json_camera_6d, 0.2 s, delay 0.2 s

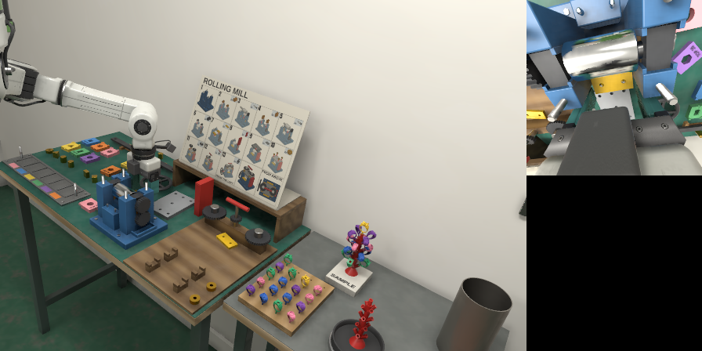R -359 51 1240, -13 88 45, -79 -37 49, 73. Base. Camera 741, 12 -88 -46
{"arm": {"position": [-0.359, 0.051, 1.240], "rotation": [-0.604, 0.296, -0.740, -0.787, -0.368, 0.495], "gripper": 0.073}, "base": [0.000, 0.000, 0.000]}

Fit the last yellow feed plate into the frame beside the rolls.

{"arm": {"position": [-0.329, 0.034, 1.228], "rotation": [-0.621, 0.288, -0.729, -0.774, -0.375, 0.511], "gripper": 0.073}, "base": [0.000, 0.000, 0.000]}
